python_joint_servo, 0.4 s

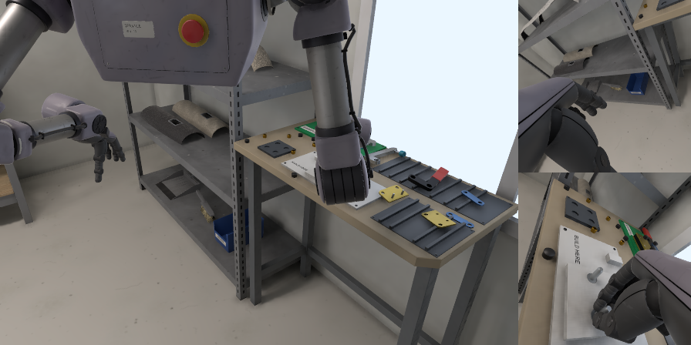R joints -17 13 108 21 -50 -14, 395 -304 28, 7 0 -100, 96 26 7, 0, tips 15 39 124, 21 54 125, 5 54 125, -12 43 56, -28 40 51. L joints -59 14 139 -2 -44 16, 180 300 116, 0 0 -100, -100 0 0, 96, tips 15 12 123, 26 -105 124, 5 -106 125, -16 -106 122, -40 -102 103. Torso joints 629. Base. Camera -690 -243 628, 86 13 -49, 15 -99 0
right.servo_j([-0.295, 0.222, 1.879, 0.362, -0.875, -0.251])
right.gripper.move(0.000)
right.move_thumb(0.015, 0.039, 0.124)
right.move_index(0.021, 0.054, 0.125)
right.move_middle(0.005, 0.054, 0.125)
right.move_ring(-0.012, 0.043, 0.056)
right.move_little(-0.028, 0.040, 0.051)
left.servo_j([-1.034, 0.245, 2.434, -0.040, -0.761, 0.273])
left.gripper.move(0.096)
left.move_thumb(0.015, 0.012, 0.123)
left.move_index(0.026, -0.105, 0.124)
left.move_middle(0.005, -0.106, 0.125)
left.move_ring(-0.016, -0.106, 0.122)
left.move_little(-0.040, -0.102, 0.103)
torso.move(0.629)
base.move(0.000, 0.000, 0.000)

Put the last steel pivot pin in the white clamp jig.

right.servo_j([-0.295, 0.221, 1.879, 0.362, -0.876, -0.251])
right.gripper.move(0.003)
right.move_thumb(0.015, 0.037, 0.124)
right.move_index(0.021, 0.055, 0.125)
right.move_middle(0.005, 0.055, 0.125)
right.move_little(-0.027, 0.039, 0.051)
